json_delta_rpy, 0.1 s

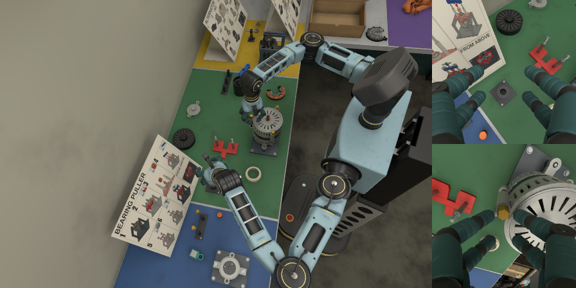R 457 -13 179, -6 6 -100, -74 -67 0, 21, tips 18 -19 131, 19 19 131, -19 18 131, -19 -19 131. L 494 299 236, 61 -28 -74, -42 -91 0, 47, tips 19 32 131, 19 -32 131, -19 -32 131, -19 32 131. Base. Camera 168 585 1198, 32 -36 -88, -87 -48 -12

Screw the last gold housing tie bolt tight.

{"right": {"position": {"x": -1.6, "y": -3.2, "z": -0.7}, "rotation": {"roll": 0.0, "pitch": 0.0, "yaw": 12.5}}}
